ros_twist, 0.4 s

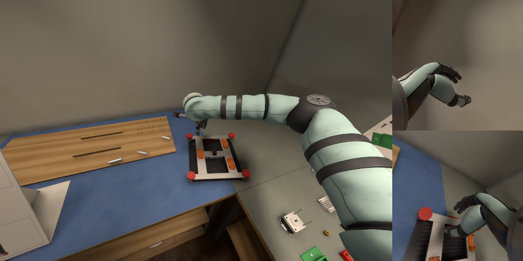R 623 -148 89, 0 -1 -100, 81 -59 0, 43, tips 12 12 104, 20 67 106, 5 67 105. L 566 390 452, 79 22 -57, -55 -16 -82, 43, tips 13 -11 104, 20 -67 106, 5 -67 105. Base. Head -12 30. Camera 191 -18 484, 73 -18 -66, -20 -98 4

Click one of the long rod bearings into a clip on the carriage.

right_twist: {linear: {x: 0.000, y: -0.002, z: 0.000}, angular: {x: 0.00, y: 0.00, z: 0.00}}
right_gripper: {position: 0.043}
right_thumb: {thumb_x: 0.000, thumb_y: 0.000, thumb_z: 0.000}
right_index: {index_x: 0.000, index_y: 0.000, index_z: 0.000}
right_middle: {middle_x: 0.000, middle_y: 0.000, middle_z: 0.000}
left_twist: {linear: {x: 0.000, y: -0.003, z: 0.001}, angular: {x: 0.00, y: 0.00, z: 0.00}}
left_gripper: {position: 0.043}
left_thumb: {thumb_x: 0.000, thumb_y: 0.000, thumb_z: 0.000}
left_index: {index_x: 0.000, index_y: 0.000, index_z: 0.000}
left_middle: {middle_x: 0.000, middle_y: 0.000, middle_z: 0.000}
cmd_vel: {linear: {x: 0.005, y: 0.002}, angular: {z: 0.143}}
head: {pan: 0.00, tilt: 0.00}
